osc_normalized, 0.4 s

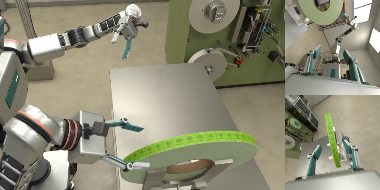R 620 -555 1518, 81 15 -57, 0 -97 -26, 88. L 619 49 1418, -34 -93 -17, -45 1 89, 88. Camera 562 -918 2045, 12 71 -69, 99 -15 2

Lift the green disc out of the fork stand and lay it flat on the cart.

[0.172, 0.037, -0.140, 0.000, 0.000, 0.000, -0.22, 0.000, 0.000, 0.000, 0.000, 0.000, 0.000, -0.22]
